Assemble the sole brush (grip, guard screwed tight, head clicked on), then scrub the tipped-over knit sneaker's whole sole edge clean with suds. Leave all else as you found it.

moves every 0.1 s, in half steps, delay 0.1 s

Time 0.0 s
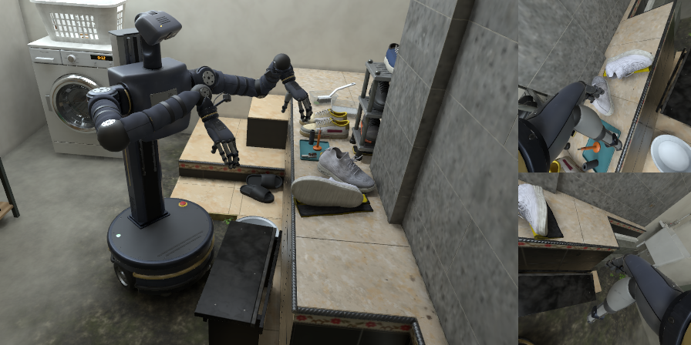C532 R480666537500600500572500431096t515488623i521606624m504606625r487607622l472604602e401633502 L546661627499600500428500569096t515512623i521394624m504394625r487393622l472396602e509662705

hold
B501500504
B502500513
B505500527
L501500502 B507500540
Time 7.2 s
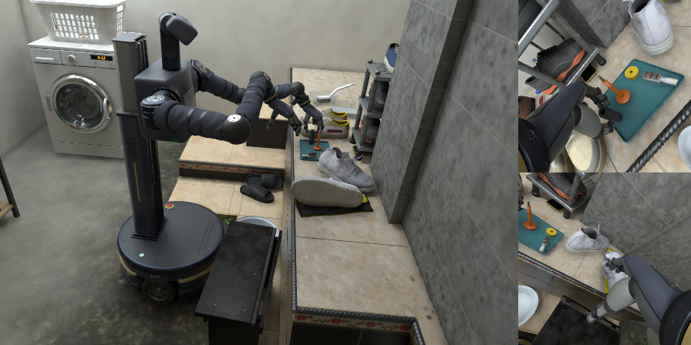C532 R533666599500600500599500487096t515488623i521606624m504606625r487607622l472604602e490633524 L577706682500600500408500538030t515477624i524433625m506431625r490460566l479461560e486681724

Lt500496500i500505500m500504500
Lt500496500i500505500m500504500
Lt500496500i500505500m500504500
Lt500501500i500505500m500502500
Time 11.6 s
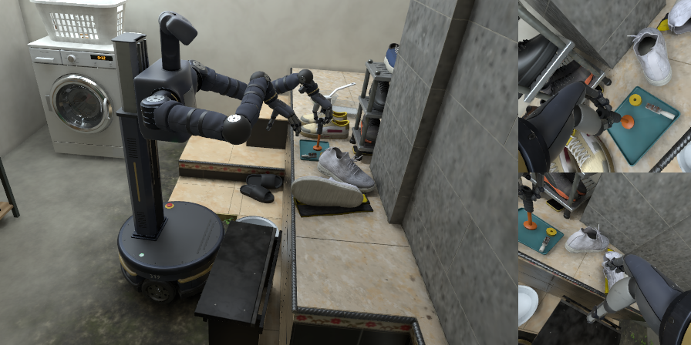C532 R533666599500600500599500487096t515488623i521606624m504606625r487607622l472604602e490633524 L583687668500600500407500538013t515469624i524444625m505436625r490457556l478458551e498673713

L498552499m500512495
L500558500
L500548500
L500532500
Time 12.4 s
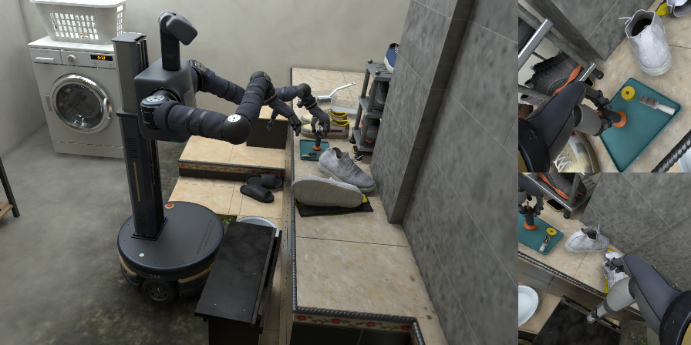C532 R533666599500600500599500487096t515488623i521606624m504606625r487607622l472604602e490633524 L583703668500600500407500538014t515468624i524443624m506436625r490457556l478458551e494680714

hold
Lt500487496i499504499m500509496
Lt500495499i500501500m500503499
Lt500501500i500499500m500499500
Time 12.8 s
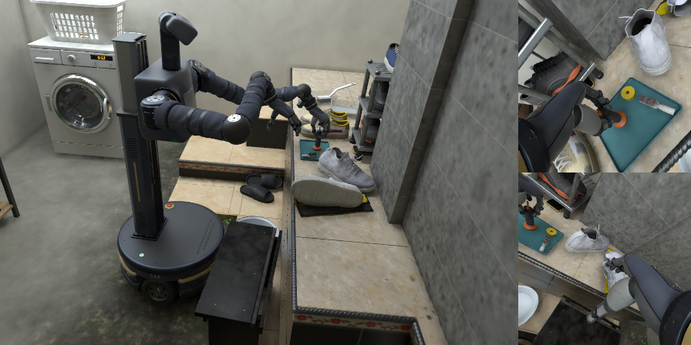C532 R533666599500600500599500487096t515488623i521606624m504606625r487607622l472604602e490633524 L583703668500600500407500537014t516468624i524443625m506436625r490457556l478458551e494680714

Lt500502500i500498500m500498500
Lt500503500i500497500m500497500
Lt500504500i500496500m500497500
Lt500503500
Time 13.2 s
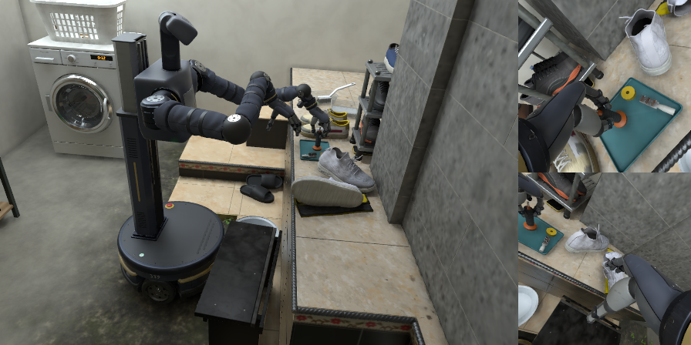C532 R533666599500600500599500487096t515488623i521606624m504606625r487607622l472604602e490633524 L583703668500600500407500537020t515471624i524440625m506433625r490457556l478458551e494680714

Lt500501500m500501500
Li500495500m500501500r500502503l501501504
Lt500501500r500503504l500501503
L500496500t500504500i499493500m501497500r500502506l501502505
L500482500t500512500i499487501m501489500l500501503
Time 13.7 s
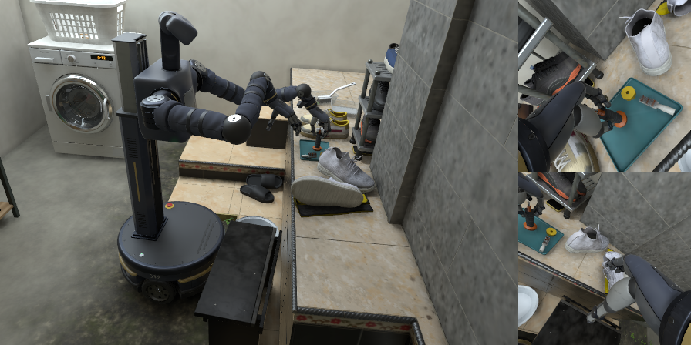C532 R533666599500600500599500487096t515488623i521606624m504606625r487607622l472604602e490633524 L583703668500600500407500537025t515473624i524434625m506432625r490459559l478459553e494680714

L501460498t500513500i500487501m501487500
L502426494i500490500r500500502l500500502
L504406489500496500500r500500502
L505430485499472502500r500500502l501500502
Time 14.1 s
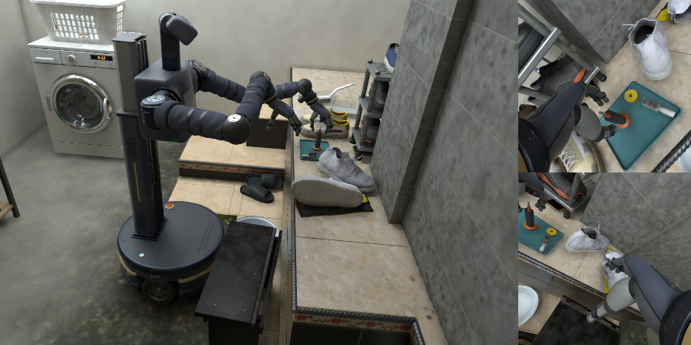C532 R533666599500600500599500487096t515488623i521606624m504606625r487607622l472604602e490633524 L583694668500600500407500537051t515486624i524421626m507420626r490460563l478460557e497677713

L506468481499446502500r500500502
L507492479500434500500r500500502l501500501
L510496476503432499500l500500501
L508498473502430501500
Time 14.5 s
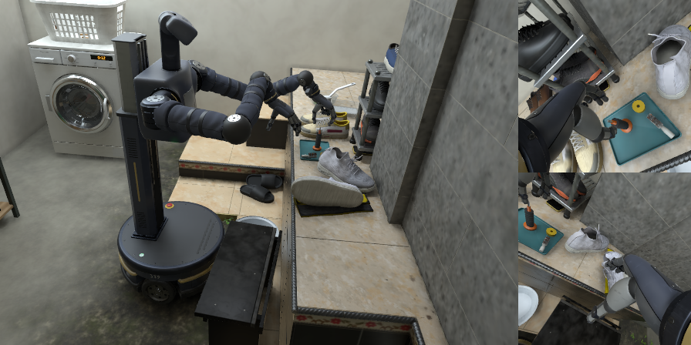C532 R533666599500600500599500487096t515488623i521606624m504606625r487607622l472604602e490633524 L585684664500600499400500505054t515488624i524419625m507419626r490460565l479461559e502673707

L509498471500430500500
L509500471500432500500e526480431
L509502471502432501500e525474426
L508504473502432501500e522470423
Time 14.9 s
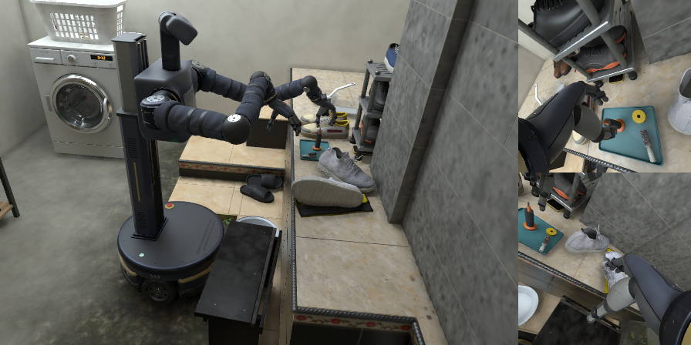C532 R533666599500600500599500487096t515488623i521606624m504606625r487607622l472604602e490633524 L587684658500600499411499454054t515488624i524419625m507419626r490460566l478461559e508670693

L508508475502434501500e518470417
L510522476502442501500e510474421
L507544477500452500500
L504574487501472498500
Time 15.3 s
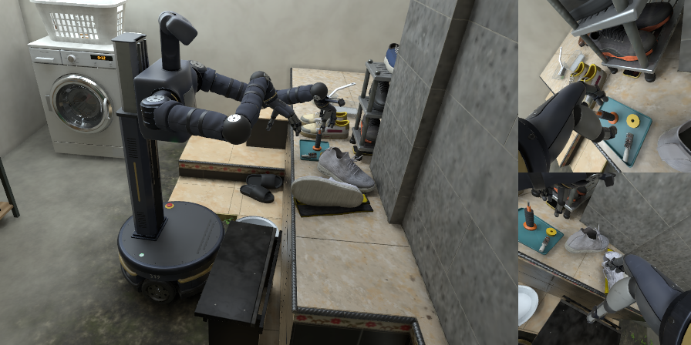C532 R533666599500600500599500487096t515488623i521606624m504606625r487607622l472604602e490633524 L589686652499600500443499418054t515488624i524419625m507419626r490460566l478461559e512664676

L501598496
L499586502
L500554500
L499524497
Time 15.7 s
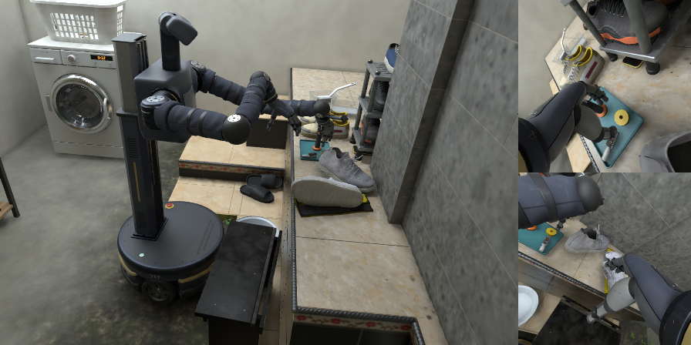C532 R533666599500600500599500487096t515488623i521606624m504606625r487607622l472604602e490633524 L589704651499600500454500411054t515488624i524419625m507419626r490460566l478461559e509670670

L498506499500500500500
hold
hold
L503512499
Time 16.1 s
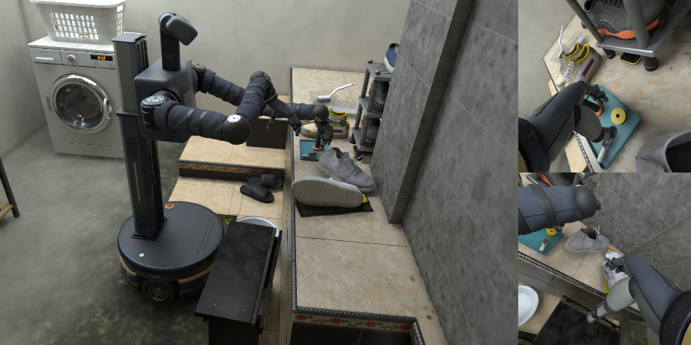C532 R533666599500600500599500487096t515488623i521606624m504606625r487607622l472604602e490633524 L589707651500600500454500411054t515488624i524419625m507419626r490460566l478461559e509671670

L505526497
L504536499
L504540499
L503538499
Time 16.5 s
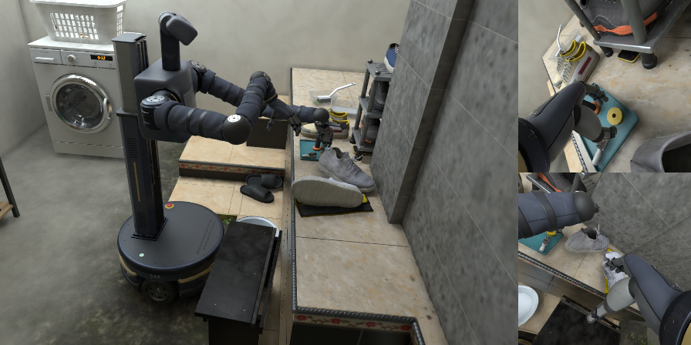C532 R533666599500600500599500487096t515488623i521606624m504606625r487607622l472604602e490633524 L590712651499600500454500411054t515488624i524419625m507419626r490460566l478461559e508672669

L500530500
L500522500
L500514500
hold
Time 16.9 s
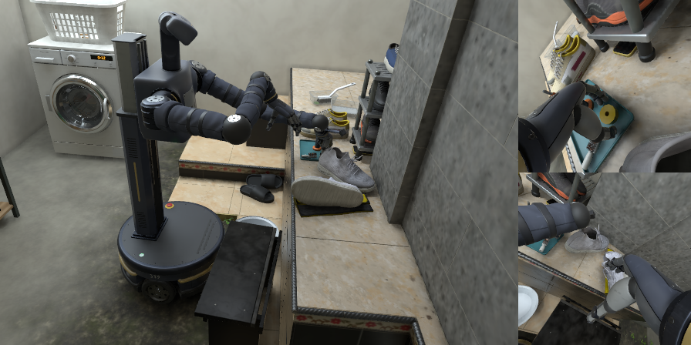C532 R533666599500600500599500487096t515488623i521606624m504606625r487607622l472604602e490633524 L590719650499600500454500411054t515488624i524419625m507419626r490460566l478461559e508674667

hold
Lt500495500i500504500m500504500
Li500505500m500505500
Lt500495500i500505500
Lt500496500i500505500m500505500
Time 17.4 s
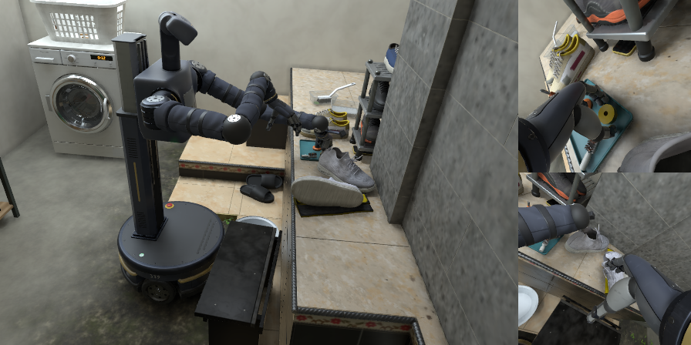C532 R533666599500600500599500487096t515488623i521606624m504606625r487607622l472604602e490633524 L590719650500600500454500411048t515484624i524422625m507421625r490460566l478461559e507674667

Lt500496500i500505500m500505500
Li500505500m500505500
Lt500496500i500505500m500505500
Li500505500m500505500
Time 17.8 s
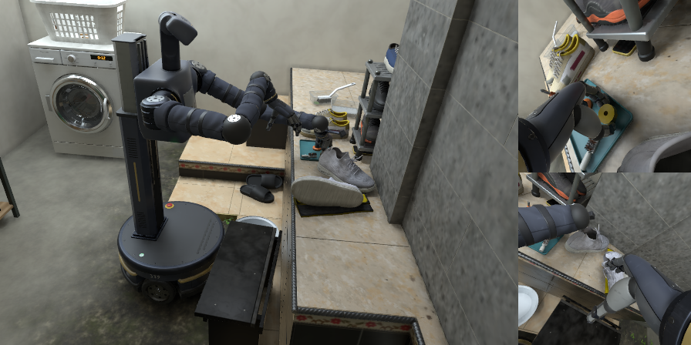C532 R533666599500600500599500487096t515488623i521606624m504606625r487607622l472604602e490633524 L590719650500600500454500411039t515481624i524428625m507427625r490460566l478461559e507674667

Lt500501500i500499500m500506500
Lt500495499i500502499m499502499
Lt501487498i499506499m499505498r500500497l501500498
Lt501479495i499510498m499508497
Lt501479495m500509497r500500497l501500497
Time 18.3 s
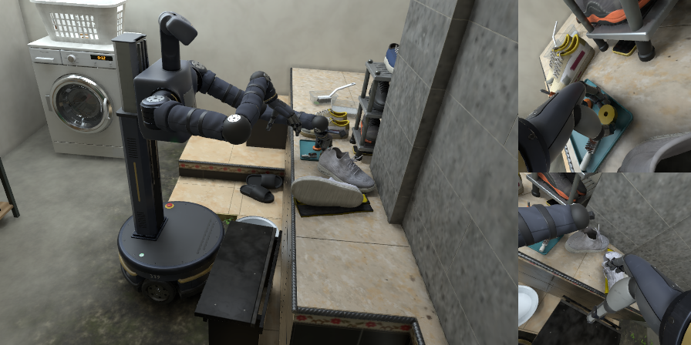C532 R533666599500600500599500487096t515488623i521606624m504606625r487607622l472604602e490633524 L590719650500600500454500411036t515480624i524430625m506429625r490460565l478461559e507674667

Lt501479495i499510498m500510497r500500497
Ll501500498
Lr500500497l500500498
Lt502480495l500500498
L500498500r500499497l500500498
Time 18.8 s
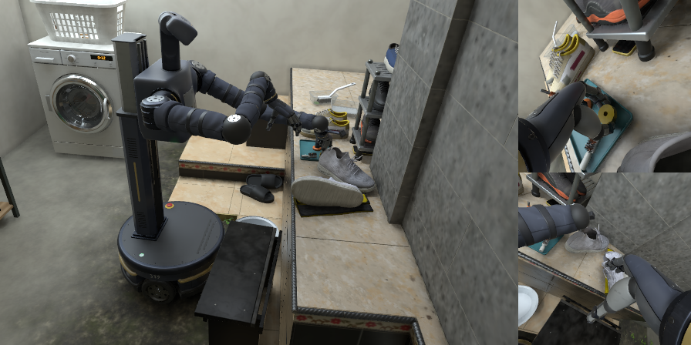C532 R533666599500600500599500487096t515488623i521606624m504606625r487607622l472604602e490633524 L590719650500600500454500411034t515479624i524431625m506429625r490460561l479460555e507674667

L500486500
L500466500i498510497r500499497l500499498
L500434500499506497500
L498408499500512500500e510476528
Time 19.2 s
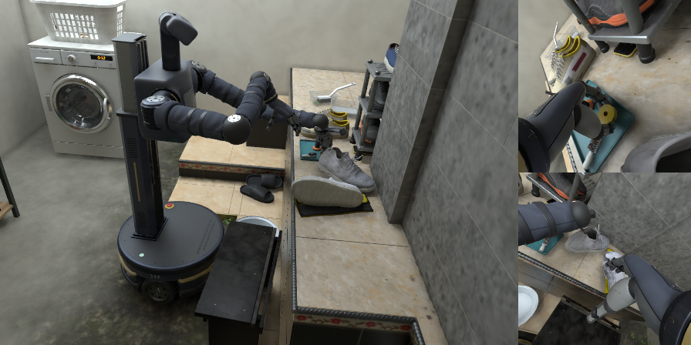C532 R533666599500600500599500487096t515488623i521606624m504606625r487607622l472604602e490633524 L590716650500600500454500411034t515479624i524431625m506429625r490459558l479460553e508673668

L497394501500518500500r500499499l500499499
L499392504500524500500
L493406523500526500500
L485426548500528500500
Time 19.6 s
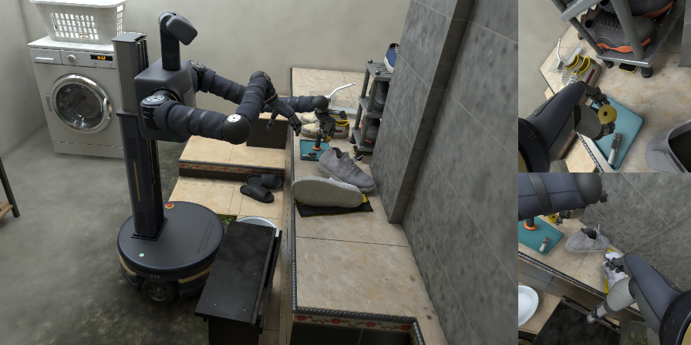C532 R533666599500600500599500487096t515488623i521606624m504606625r487607622l472604602e490633524 L590694651501600500443500418034t515479624i523431625m506429625r490458556l478459551e510668674

L477460574499526502500
L473488586499520502500
L480512563500514500500
L490520532
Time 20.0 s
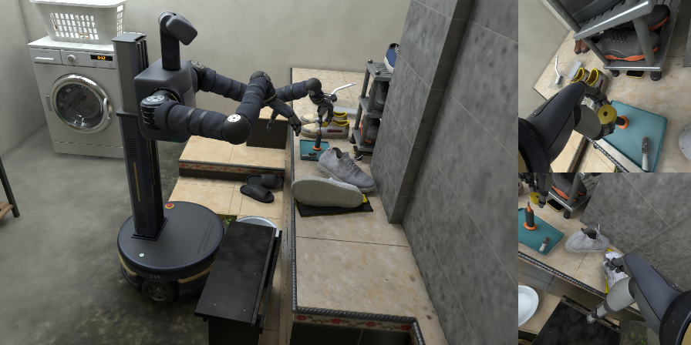C532 R533666599500600500599500487096t515488623i521606624m504606625r487607622l472604602e490633524 L585684665500600500428500430034t515479624i523431625m506429625r490458556l478459551e508670691

L497516510
hold
hold
hold
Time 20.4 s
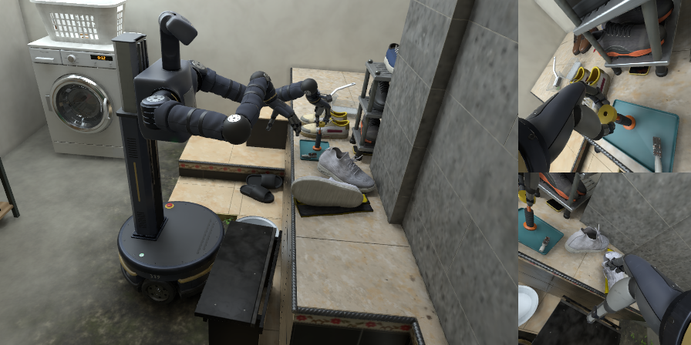C532 R533666599500600500599500487096t515488623i521606624m504606625r487607622l472604602e490633524 L584687669501600500426500432034t515479624i523431625m506429625r490458556l478459551e506673696

hold
L499504497
L499510496
L499516496e499502504
L499520497
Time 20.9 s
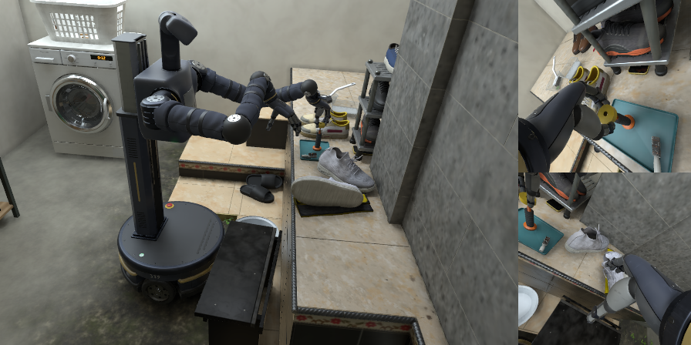C532 R533666599500600500599500487096t515488623i521606624m504606625r487607622l472604602e490633524 L584689668501600500426500432034t515479624i523431625m506429625r490458556l478459551e505674695

L500522500
L500524500
L500524500
L500520500
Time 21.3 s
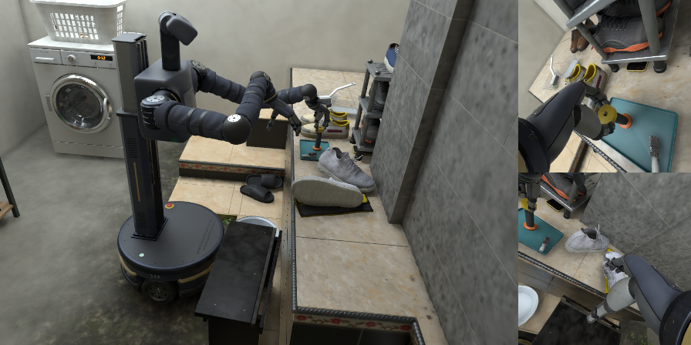C532 R533666599500600500599500487096t515488623i521606624m504606625r487607622l472604602e490633524 L584693668501600500426500432034t515479624i523431625m506429625r490458556l478459551e505675696

L499522502
L499524502
L500524500501506504500
L500522500501526504500
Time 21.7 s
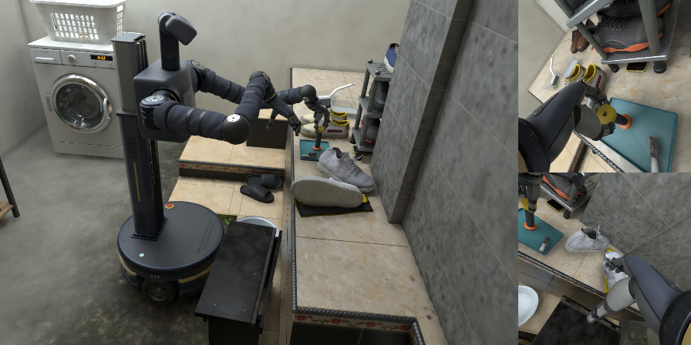C532 R532665599500600500599500487096t515488623i521606624m504606625r487607622l472604602e490633524 L584694668502600500426501433034t515479624i523431625m506430625r490458556l478459551e504676696

L497520501499548502500
L497506501500572500500
L496496499500590500500
L494496498500596500500
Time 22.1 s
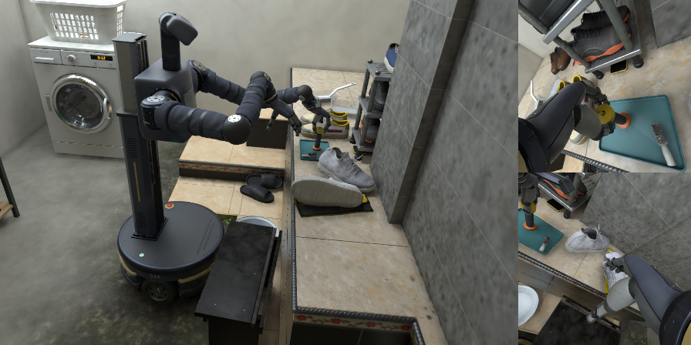C532 R533666599500600500599500487096t515488623i521606624m504606625r487607622l472604602e490633524 L584697668500600500405500469033t515479624i523431625m506429625r490458556l478459551e500679704

L496498499498598499500
L497500501498598499500
L499498504500598500500
L497498503500598500500
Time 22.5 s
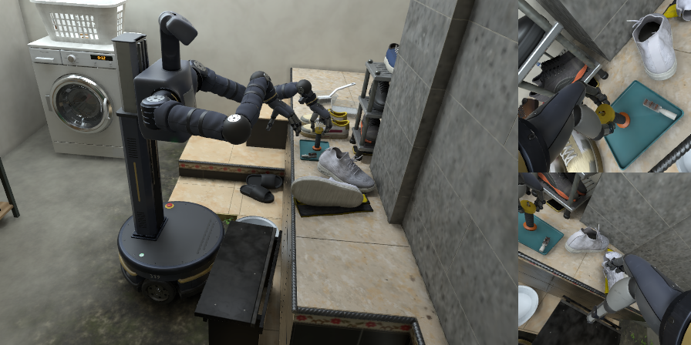C532 R533666599500600500599500487096t515488623i521606624m504606625r487607622l472604602e490633524 L583697668500600501408500540033t515479624i523431625m506429625r490458556l478459551e496677714

L497498501498596499500
L499498502498596499500
L499498502498594499500
L500498500500582500500t500480496m500510497r499499499
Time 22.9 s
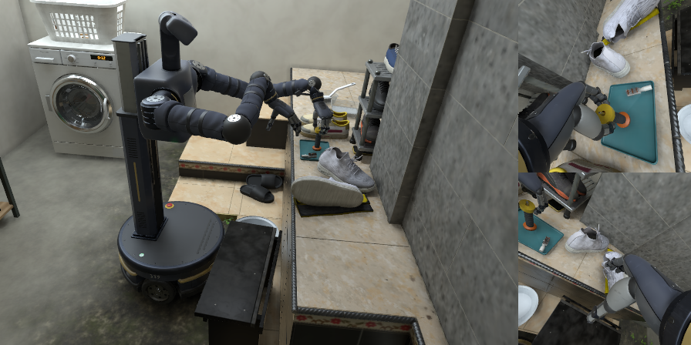C532 R533666599500600500599500487096t515488623i521606624m504606625r487607622l472604602e490633524 L583697669500600500458500591033t515479624i523431625m506429625r490458556l478459551e501671712

L500498500500564500500
L500498500500536500500
hold
hold
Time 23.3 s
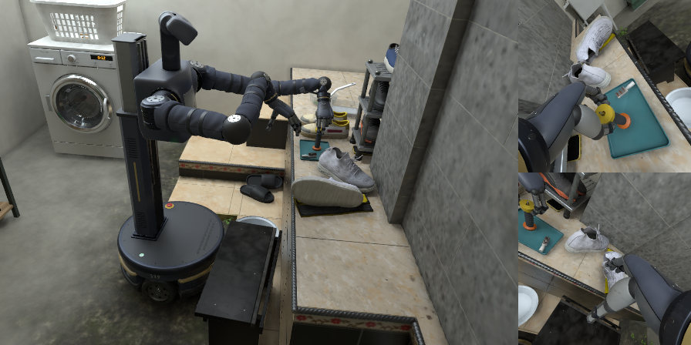C532 R533666599500600500599500487096t515488623i521606624m504606625r487607622l472604602e490633524 L583697669500600499496501600033t514479624i523432625m506429625r489457556l478459551e508661701

hold
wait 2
Lt501490498i500504499m500505498
L500500500502496501500t500499500i500501500m500501500
L499500502502476501500t500501500i500498500m500499500
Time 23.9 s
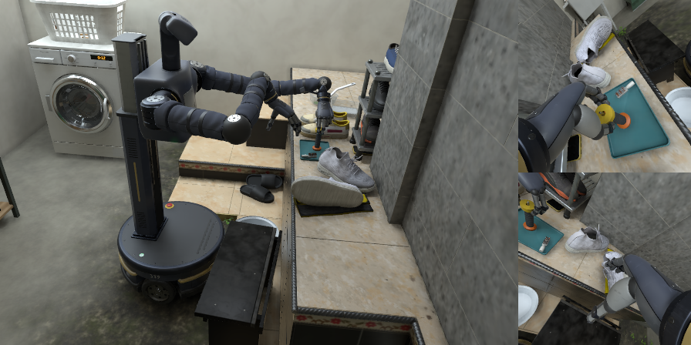C532 R533666599500600500599500487096t515488623i521606624m504606625r487607622l472604602e490633524 L583697669500600500496500600033t514479624i523431625m506429625r489457556l478459551e509661701

L499502502500452500500t500502500i500497500m500497500
L499500502500428500500t500503500i500496500m500496500
L500500500500414500500t500507500i500492501m500492500r500501502l500501502
L501498498499406497500r501503503l500501504
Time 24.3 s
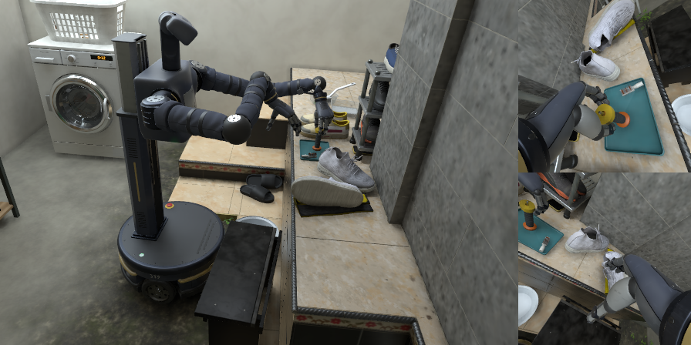C532 R533666599500600500599500487096t515488623i521606624m504606625r487607622l472604602e490633524 L583697669499600501463499593039t514481624i524428625m506426626r489457556l478459551e503668709

L501498496499404497500t501504500i500494500r500502506l500501503
L501498496498406499500t501501500m500499500r500501504l501501505
L501500496498406499500
L503500499500404500500r500500502l501501504
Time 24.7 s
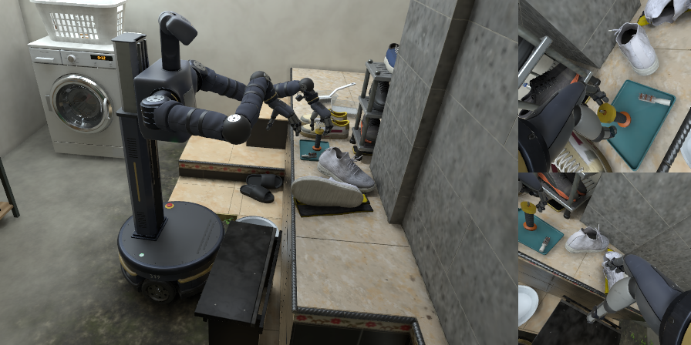C532 R533666599500600500599500487096t515488623i521606624m504606625r487607622l472604602e490633524 L583697669500600500411500546052t515487625i524420625m506419626r490460561l478460555e496675716

L503500499500404500500r500500502
L503500499500404500500r500500502e524500451
L501500498500406500500r500500502
L500500500502420501500r500500502
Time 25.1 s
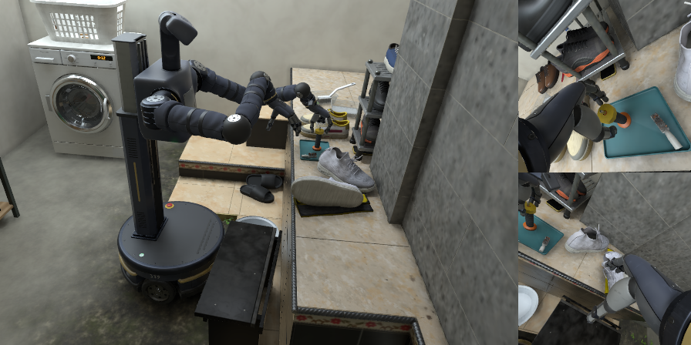C532 R533666599500600500599500487096t515488623i521606624m504606625r487607622l472604602e490633524 L584697669500600500403500477053t515487625i524420625m506419626r490460564l479461559e498678709

L500500500502438501500r500500502
L500500500501464503500
hold
hold
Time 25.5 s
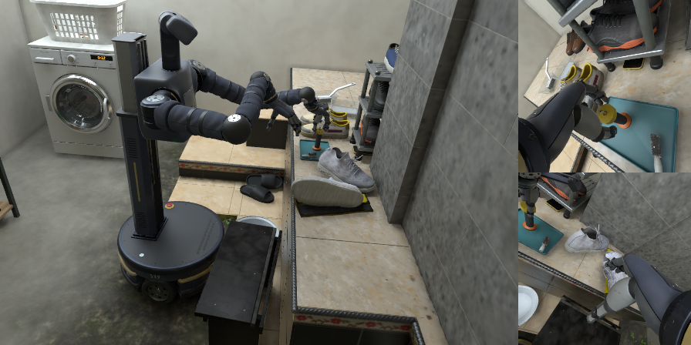C532 R533666599500600500599500487096t515488623i521606624m504606625r487607622l472604602e490633524 L584697669500600500424500436053t515487625i524420625m506419626r490460566l479461559e503677698

L502500501
Lt500496500i500504500m500505500
Lt500495500i500505500m500506500
L500500500t500495500m500506500
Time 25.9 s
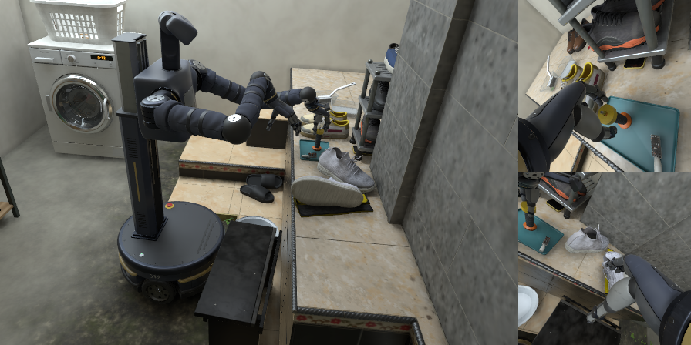C532 R533666599500600500599500487096t515488623i521606624m504606625r487607622l472604602e490633524 L584697669500600500424500435051t515487625i524421625m506420626r490460566l479461559e503676698

Lt500496500i500505500m500506500
Lt500496500i500504500m500506500
L500500500t500496500i500504500m500506500
Lt500500499i500504500m500501499
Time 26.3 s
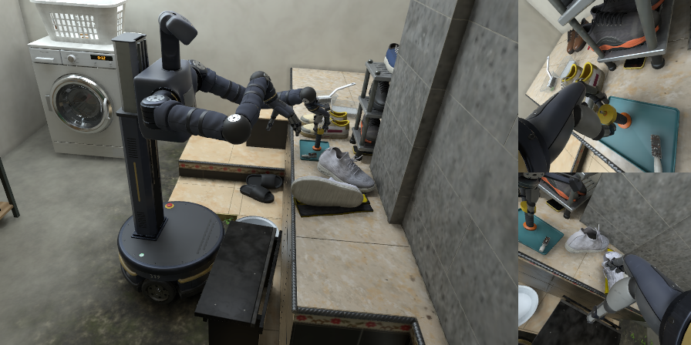C532 R533666599500600500599500487096t515488623i521606624m504606625r487607622l472604602e490633524 L584697669500600500424500435039t515482625i524427625m506428626r490460566l479461559e503676698

Li500504500
Lt500499500i500499500m500502499
Lt500490499i500501500m500505499r500500499
Lt501482497i499505499m500508498r500500497l500500497
Lt501480496i499508498m500510497l501500497
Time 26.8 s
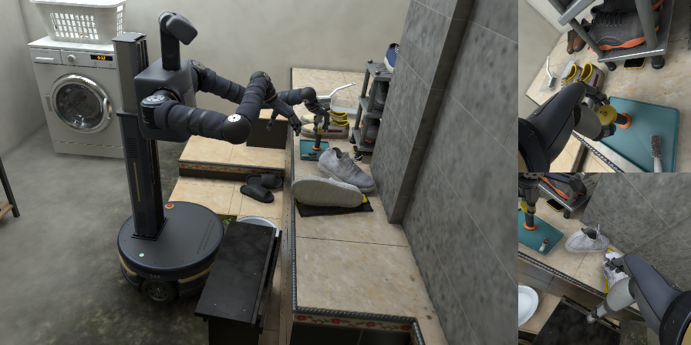C532 R533666599500600500599500487096t515488623i521606624m504606625r487607622l472604602e490633524 L584697669500600500424500435037t515482624i524429625m506430625r490460566l479461559e503676698

L500500500500504500500t501482496i499509498r500500497
L500500500500524500500t501482496m499511497r500500497l501499498
L498500499500548500500t501481496i499509498l501499498
L498500499500572500500r500500497l500500498
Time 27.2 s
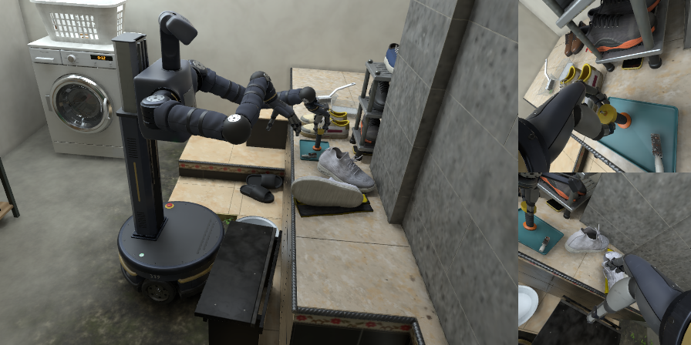C532 R533666599500600500599500487096t515488623i521606624m504606625r487607622l472604602e490633524 L584697669500600501419500441035t515480624i524430625m506430625r490460562l479461556e503677700

L498500499500590500500t501479495m500511496r500499497l500500498
L497500501497596501500i499509498l500500498e474492563
L496500501497598501500r500499498l500499498
L497500501498598499500
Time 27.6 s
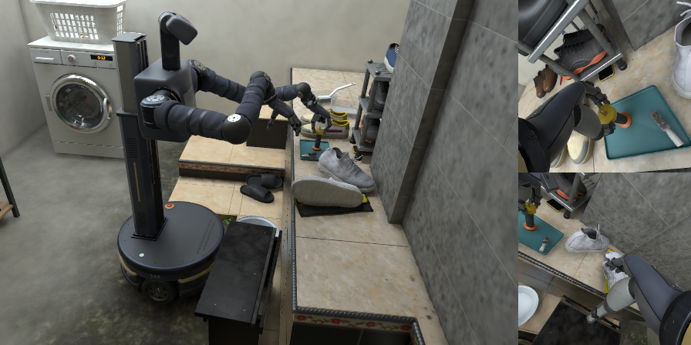C532 R533666599500600500599500487096t515488623i521606624m504606625r487607622l472604602e490633524 L584697669499600501400499499034t515480624i524430625m506431625r490459559l479460553e497677712

L497502501498596499500r500499498l500499499
L499502502499596502500
L499502502499598502500
L499502502499598502500r499499499l500499499
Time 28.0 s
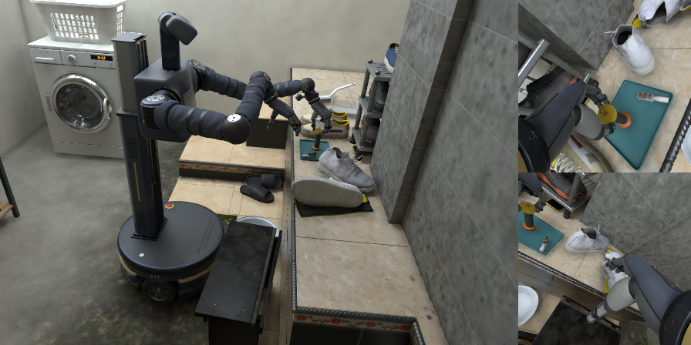C532 R533666599500600500599500487096t515488623i521606624m504606625r487607622l472604602e490633524 L583697669500600501425499566034t515480624i524430625m506431625r490459557l478459552e497673715

L497502501500594500500
L497502501498580499500
L500502500500562500500
L500500500500536500500
